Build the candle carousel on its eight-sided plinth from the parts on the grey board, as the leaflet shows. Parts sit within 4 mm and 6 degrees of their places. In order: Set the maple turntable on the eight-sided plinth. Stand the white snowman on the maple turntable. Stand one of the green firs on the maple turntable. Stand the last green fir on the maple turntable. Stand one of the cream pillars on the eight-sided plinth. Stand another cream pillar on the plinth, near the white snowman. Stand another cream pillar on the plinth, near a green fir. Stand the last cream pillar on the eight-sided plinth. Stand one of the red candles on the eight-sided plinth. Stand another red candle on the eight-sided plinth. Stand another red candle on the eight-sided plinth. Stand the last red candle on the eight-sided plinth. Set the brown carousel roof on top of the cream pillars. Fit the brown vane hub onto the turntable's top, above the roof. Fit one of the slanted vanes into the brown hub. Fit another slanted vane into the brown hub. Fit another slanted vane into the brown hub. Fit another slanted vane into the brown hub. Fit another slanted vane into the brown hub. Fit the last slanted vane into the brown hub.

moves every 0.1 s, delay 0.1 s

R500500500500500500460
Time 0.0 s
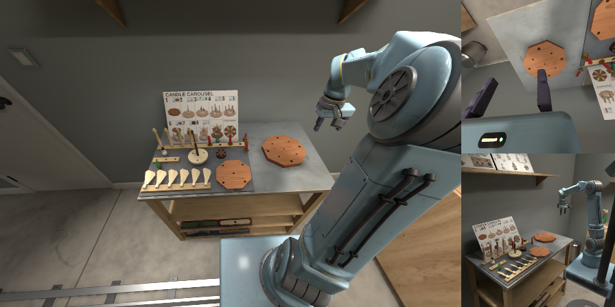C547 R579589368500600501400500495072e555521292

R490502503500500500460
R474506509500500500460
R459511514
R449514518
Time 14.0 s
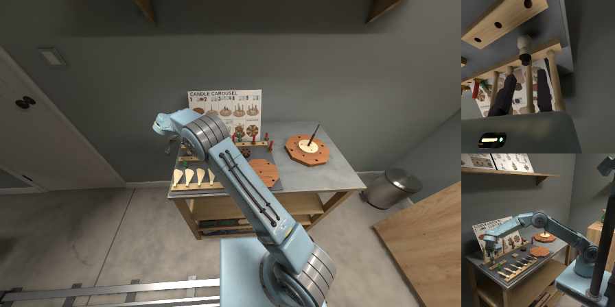C547 R438643406508590542402499521037e485565330

hold
hold
hold
R500500501
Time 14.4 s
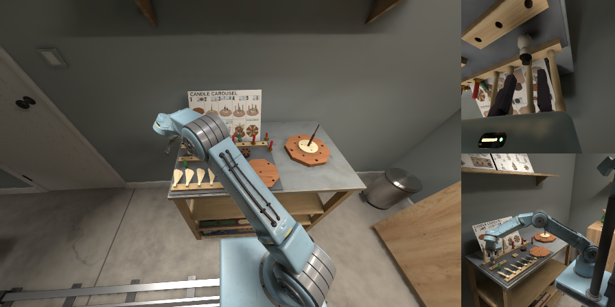C547 R438643406508590542402499521037e485565330

hold
hold
hold
R502509498
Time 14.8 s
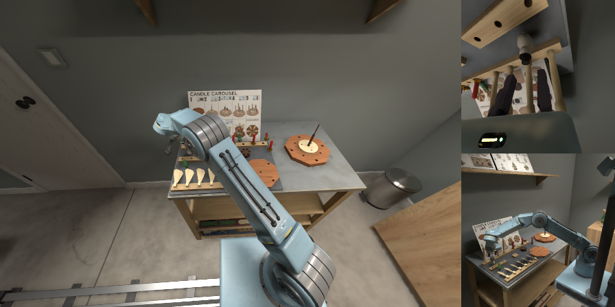C547 R438643406508590542402499520037e485565330

R502518496499501500500
R501521497
R501520499500500500500
R502516500
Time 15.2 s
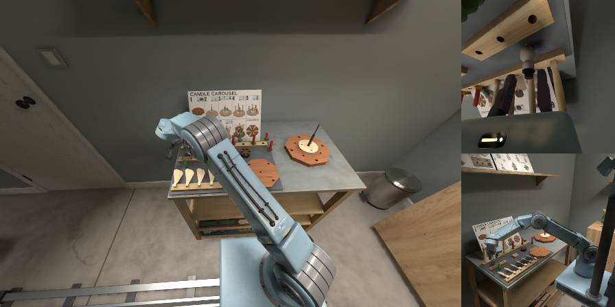C547 R438649405508591541402499521037e484567330

R502510500
R502505500
hold
hold
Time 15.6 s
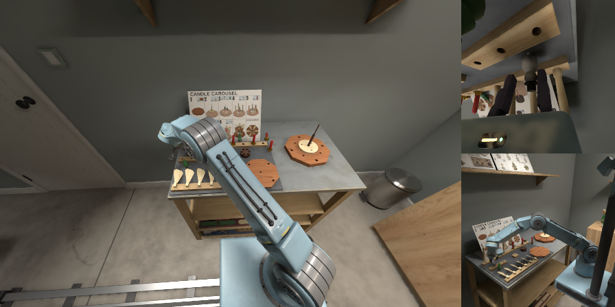C547 R439654405508591541402499521037e483569331

R500500499500500500463
hold
hold
hold
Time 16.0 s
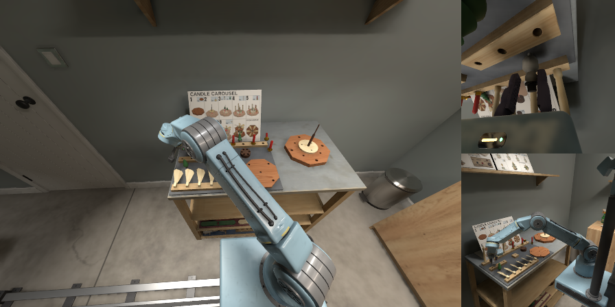C547 R439654405508591541402499521023e483569331

hold
hold
hold
hold
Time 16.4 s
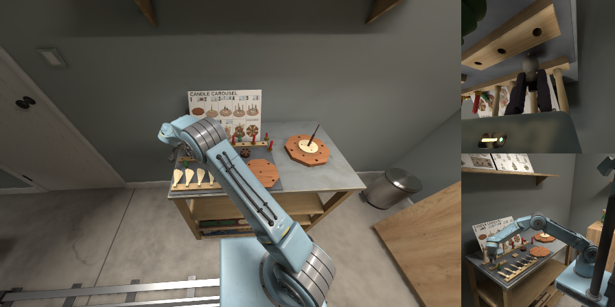C547 R439654405508591541402499521018e483569331

R501491500
R500482500
R500479500
R503480501
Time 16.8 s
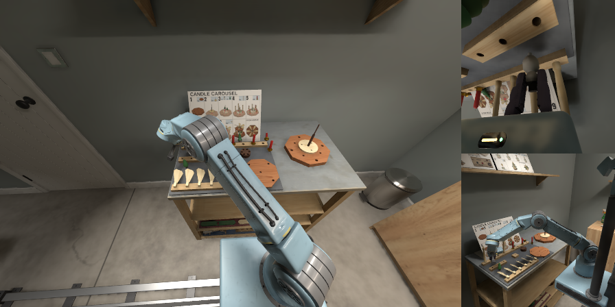C547 R439649405508591542402499521018e484567330

R521483501500499500500
R541484501500498500500
R556483501500498500500
R560483500499498500500
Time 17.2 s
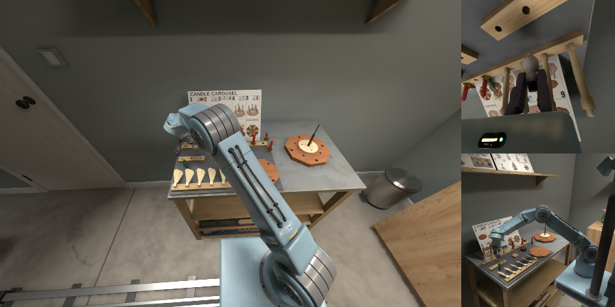C547 R448642406507590542402499519018e491558329

R563483500499497500500
R564484501500497500500
R564486501500497500500e543476495
R563488500499497499500e543480495
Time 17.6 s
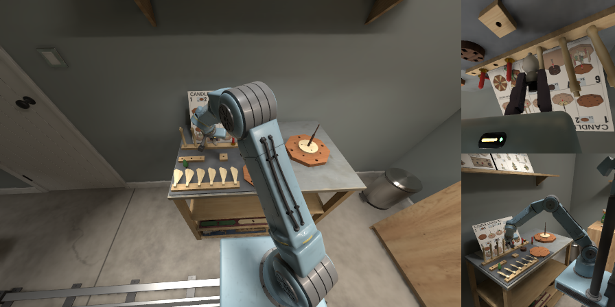C547 R480634406505590542401499515018e508544326

R564491500499498499500e540483495
R564494500500498500500
R565496501500497500500
R565498501500497500500
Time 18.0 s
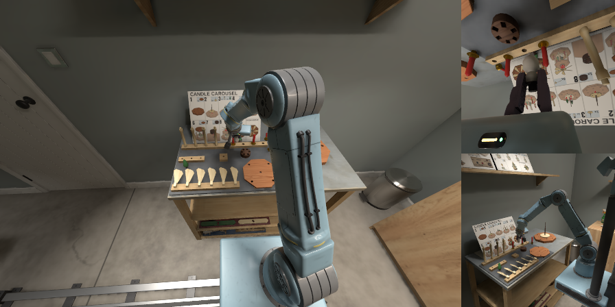C547 R508631406504590542401499511018e527536324

R565499501500497500500
R564500500500497500500
R565502500500498500500
R565503500500498500500
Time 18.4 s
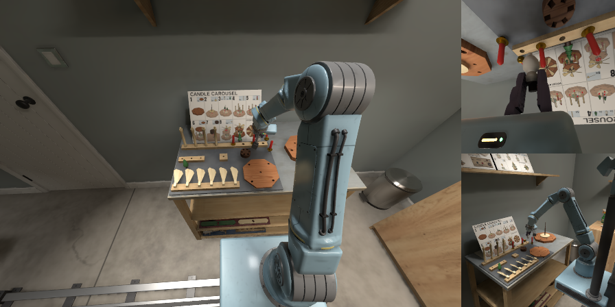C547 R537630407502590543400500506018e544533323

R565505501500497500500
R565507501500497500500
R565509501500497501500
R563511500500497501500
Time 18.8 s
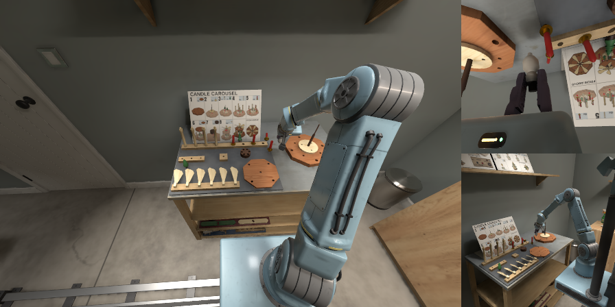C547 R562632407501590543400500502018e564535322

R563513500500497500500e550518497
R562514501e549521497
R562515501500498500500e547523496
R557514500500497500500
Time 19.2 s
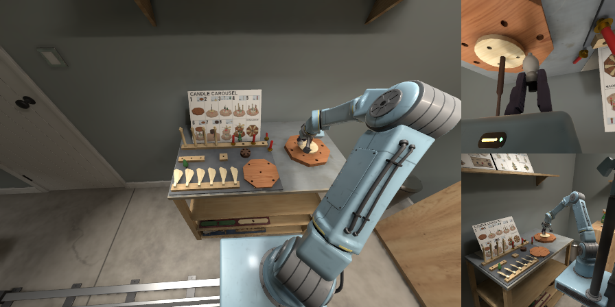C547 R594638408499590543400500498018e586543321

R543511500
R529507500500499500500
R513503500
R504501500
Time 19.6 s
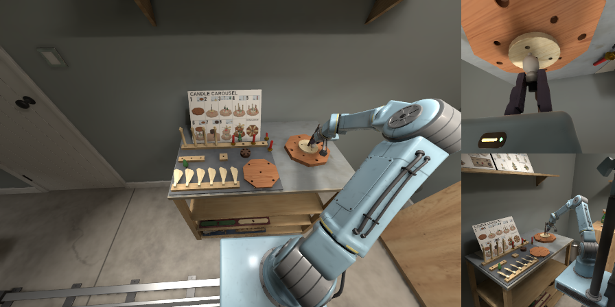C547 R610642408497590543400499495018e600551320

hold
hold
hold
R500502500
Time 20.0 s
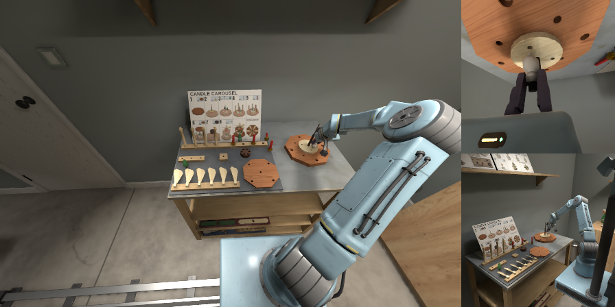C547 R611642408498590543400500495018e601551320

R500505499
R499506499
R499505500
R500505500
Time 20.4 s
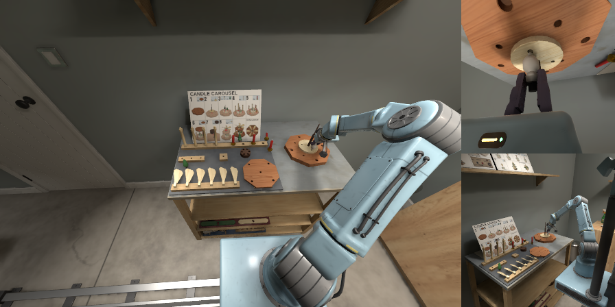C547 R611644408498590543400500495018e601552320

R500505500
R500505500
R500505500
R500505500
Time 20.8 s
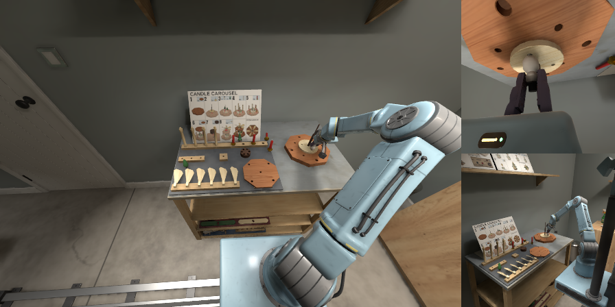C547 R611646408497590543400500495018e601553321

R500504500
R501503500
hold
hold
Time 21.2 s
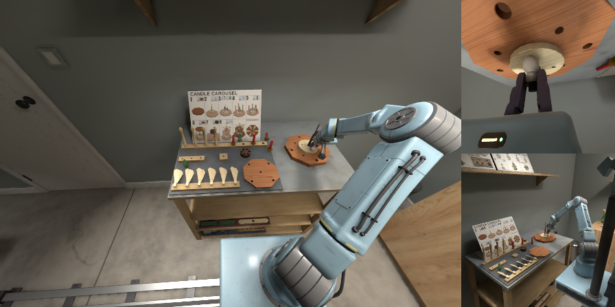C547 R611648408498590543400500495018e602553322

R500501500500500500510
R500500500
hold
R499496500
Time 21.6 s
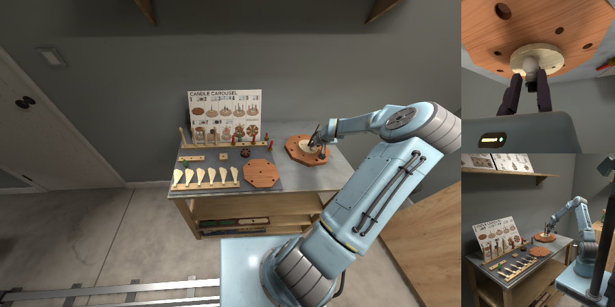C547 R611648408497590543400499495028e602553321

R499486500
R499476500
R500471500
R500469501500500500504
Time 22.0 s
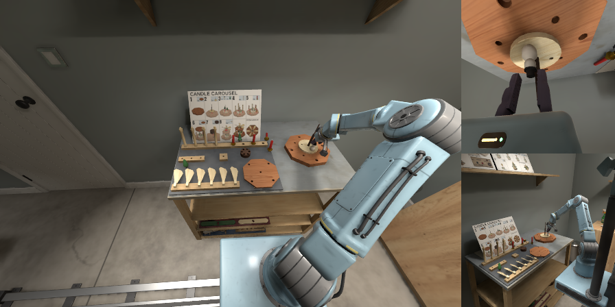C547 R610640408498590543400500495028e600551319

R499461500498500500500
R497452501497500500500
R489446503496500500500
R478445505494500500500
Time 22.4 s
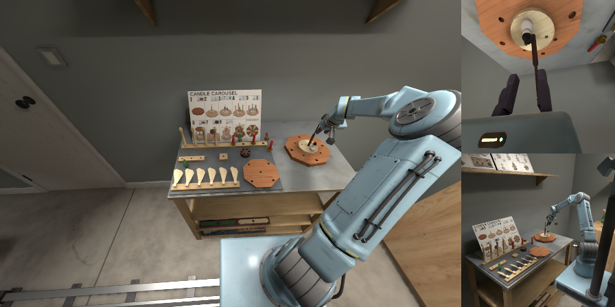C547 R609622408498591540400500496032e596544315

R462452510494500500500
R450466514494500499500e472492511
R442481516494500499500
R438492517495500500500
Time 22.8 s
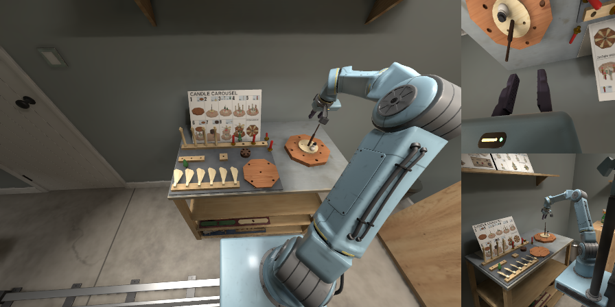C547 R591603413498595532400500495032e584538316

R437498517495500500500
R437501517495500500500
R437506517496500499500
R438511517496500499500
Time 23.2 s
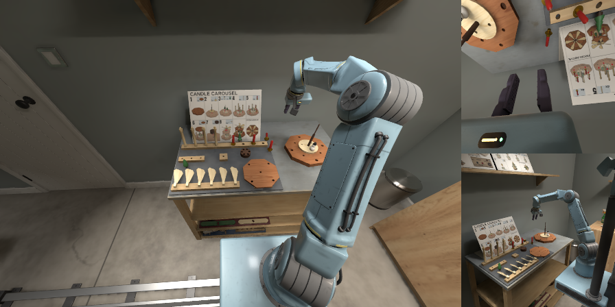C547 R563603420499597525400500496032e571539326

R440519517495500500500
R444529515495500500500e476522531
R449538513495500500500
R453545512495500500500
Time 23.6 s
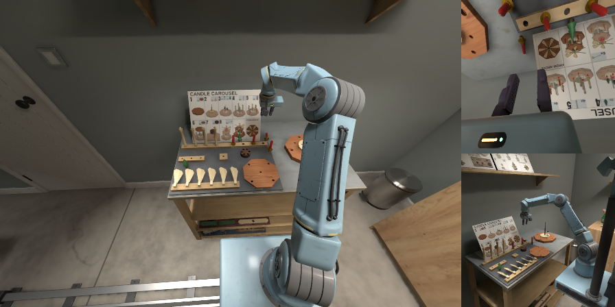C547 R537613426499598517400500496032e558547338

R459550511496500499500
R463553509496500500500
R466553508496500500500
R470549508496500500500
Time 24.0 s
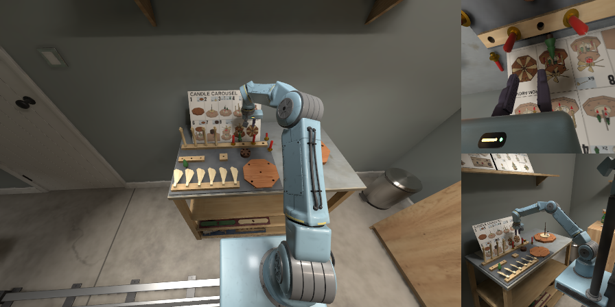C547 R519635431499600510400500496032e548560351

R477537506497500500500
R484526504
R492512502
R498504500500500500500
